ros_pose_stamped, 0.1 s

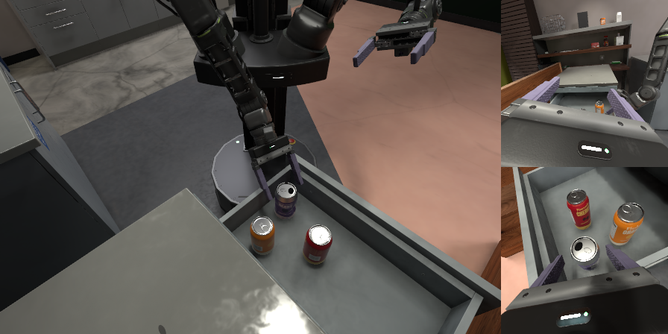R 506 75 112, 56 35 -75, 53 -85 0, 96. L 389 286 438, 81 -58 -7, -57 -75 -33, 110. Camera 967 33 729, -66 -7 -75, -5 100 -5
right_pose: {position: {x: 0.5058, y: 0.0747, z: 0.1119}, orientation: {x: -0.900, y: -0.256, z: -0.338, w: 0.096}}
right_gripper: {position: 0.0957}
left_pose: {position: {x: 0.3889, y: 0.2864, z: 0.4381}, orientation: {x: 0.648, y: -0.340, z: 0.675, w: 0.095}}
left_gripper: {position: 0.1100}

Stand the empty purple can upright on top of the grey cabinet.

right_pose: {position: {x: 0.5225, y: 0.0825, z: 0.0890}, orientation: {x: -0.901, y: -0.256, z: -0.337, w: 0.096}}
right_gripper: {position: 0.0607}
left_pose: {position: {x: 0.3887, y: 0.2863, z: 0.4382}, orientation: {x: 0.647, y: -0.340, z: 0.675, w: 0.095}}
